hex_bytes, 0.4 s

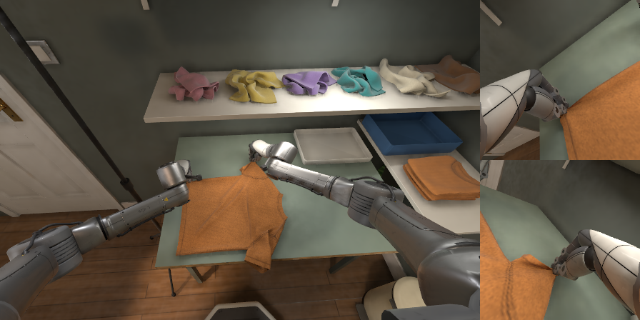R 61 744 639, -16 96 22, -58 -27 77, 0, tips 17 45 135, 25 51 135, 8 53 136, -11 52 132. L -224 747 522, 0 100 6, 13 6 -99, 0, tips 18 -46 134, 26 -53 135, 6 -52 135, -11 -52 131. Base. Camera 1574, 0 76 65, 100 0 0

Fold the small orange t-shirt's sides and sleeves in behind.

6D288E82D7547E7873FFF80080080080080080080080080080080080088B6788128427EF856FFF800800800800800800800800800800800800800800800
